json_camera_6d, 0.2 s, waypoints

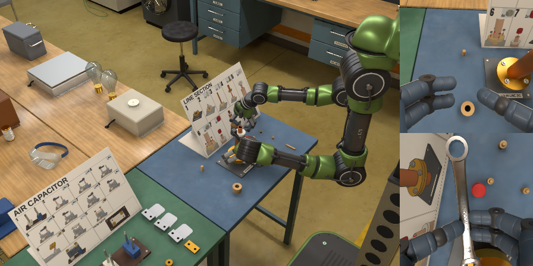R 202 -19 1886, 4 75 66, 93 22 -31, 4, tips 0 -11 129, 12 11 131, -12 11 131. L 121 85 1581, -42 27 86, 73 -46 50, 23, tips 0 21 129, 12 -20 131, -12 -20 130. Base. Camera 2200, -4 -75 -66
{"right": {"position": [0.202, -0.019, 1.886], "rotation": [0.372, -0.625, 0.686, 0.927, 0.218, -0.305], "gripper": 0.004, "thumb": [0.000, -0.011, 0.129], "index": [0.012, 0.011, 0.131], "middle": [-0.012, 0.011, 0.131]}, "left": {"position": [0.121, 0.085, 1.581], "rotation": [-0.539, -0.842, 0.004, 0.729, -0.465, 0.502], "gripper": 0.023, "thumb": [0.000, 0.021, 0.129], "index": [0.012, -0.020, 0.131], "middle": [-0.012, -0.020, 0.130]}, "base": [0.000, 0.000, 0.000]}

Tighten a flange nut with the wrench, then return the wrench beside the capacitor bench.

{"right": {"position": [0.205, -0.003, 1.889], "rotation": [0.374, -0.624, 0.686, 0.927, 0.219, -0.305], "gripper": 0.000, "thumb": [0.000, 0.005, 0.118], "index": [0.012, -0.002, 0.123], "middle": [-0.012, -0.002, 0.123]}, "left": {"position": [0.121, 0.085, 1.581], "rotation": [-0.540, -0.842, 0.004, 0.729, -0.465, 0.502], "gripper": 0.023, "thumb": [0.000, 0.020, 0.129], "index": [0.012, -0.019, 0.131], "middle": [-0.012, -0.020, 0.131]}, "base": [0.000, 0.000, 0.000]}
